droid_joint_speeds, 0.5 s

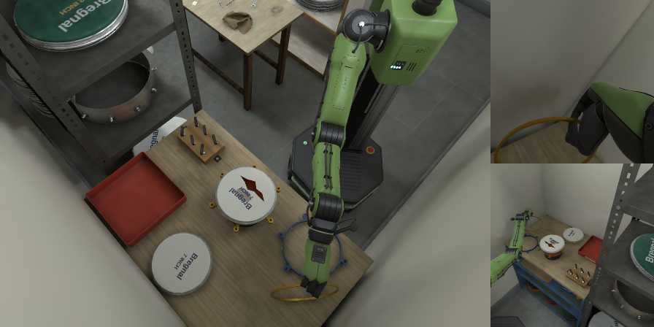R joints 53 7 62 -49 4, 812 -236 173, 47 -6 -88, 87 -11 48, 0, tips 17 39 106, 19 50 107, 7 45 63, -10 43 56. Torso joints 640. Base. Camera 945 -400 1116, -45 -6 -89, -13 99 0

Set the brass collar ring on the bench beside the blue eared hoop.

[-0.39, 0.01, 0.74, -0.66, 0.08, 1.00, 0.000, 0.000, 0.000, 0.000, 0.004, 0.002, 0.000, 0.000, 0.000, 0.000, 0.000, 0.000, 0.000, 0.000, 0.000, 0.000]
